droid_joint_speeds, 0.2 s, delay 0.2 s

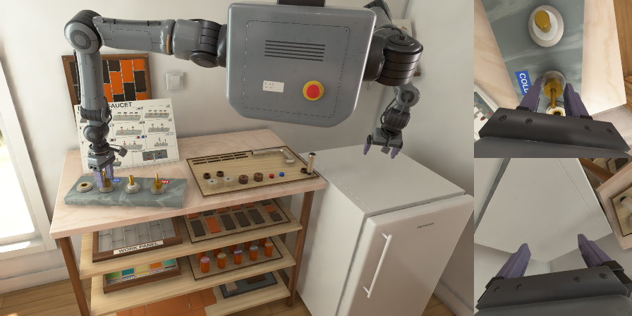R joints 106 -7 146 127 44 -41 162, 389 -359 188, 47 0 -88, 0 100 0, 94. L joints 55 104 -129 92 -17 6 165, 51 664 73, 0 0 -100, -100 6 0, 45. Torso joints 615. Base. Camera -861 -42 766, 86 18 -48, 23 -97 4

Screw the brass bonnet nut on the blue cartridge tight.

[0.00, 0.00, 0.00, 0.00, 0.00, 0.00, 0.00, 0.00, 0.00, 0.00, 0.00, 0.00, 0.00, 0.00, 0.00, 0.95, 0.000, 0.000, 0.000, 0.00]
